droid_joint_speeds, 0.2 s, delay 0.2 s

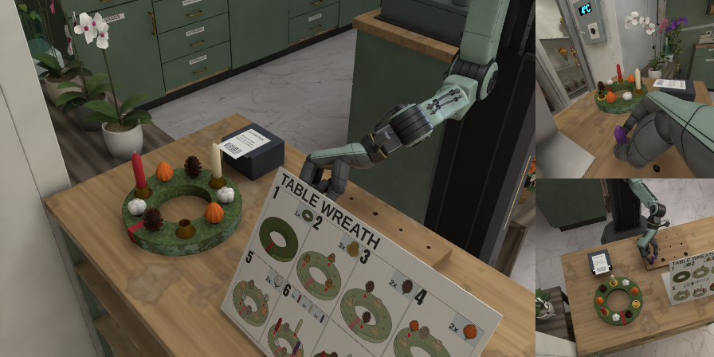R joints -10 -9 110 -40 -65 108, 584 -26 83, 66 14 -74, 21 -98 0, 7, tips 19 36 148, 21 72 150, 8 53 87, -13 48 77. Torso joints 781. Camera 1199 553 810, -51 -60 -61, -75 66 -1

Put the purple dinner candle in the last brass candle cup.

[0.04, 0.08, 0.24, 0.11, -0.22, -0.25, 1.00, 0.000, 0.000, 0.000, 0.000, 0.000, 0.000, 0.000, 0.001, -0.012, 0.000, 0.003, -0.009, 0.000]
